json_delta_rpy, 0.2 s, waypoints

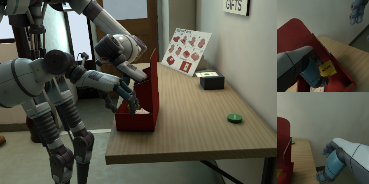R 586 -260 172, 30 30 -91, 95 -15 27, 70, tips 21 12 153, 30 103 154, 5 103 154. L 534 -62 109, 0 1 -100, -98 -18 0, 31, tips 22 -23 153, 22 -93 155, 9 -56 78. Base. Camera 986 -903 517, -43 83 -36, 89 44 -7

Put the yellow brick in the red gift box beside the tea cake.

{"right": {"position": {"x": -1.1, "y": 0.8, "z": 0.0}, "grip": 0.60, "thumb": {"thumb_x": 0.1, "thumb_y": -0.6, "thumb_z": 0.0}, "index": {"index_x": 0.0, "index_y": 0.1, "index_z": 0.0}, "middle": {"middle_x": 0.0, "middle_y": -0.1, "middle_z": 0.0}}, "left": {"position": {"x": 3.8, "y": -3.6, "z": -43.0}, "rotation": {"roll": -0.3, "pitch": 0.1, "yaw": -0.4}, "grip": 0.13, "thumb": {"thumb_x": 0.5, "thumb_y": -14.3, "thumb_z": -2.1}, "index": {"index_x": 1.7, "index_y": 13.9, "index_z": -2.0}, "middle": {"middle_x": 0.0, "middle_y": -0.4, "middle_z": -0.3}}, "base": {"forward": -0.1, "left": -0.2, "turn_left": 0.0}}
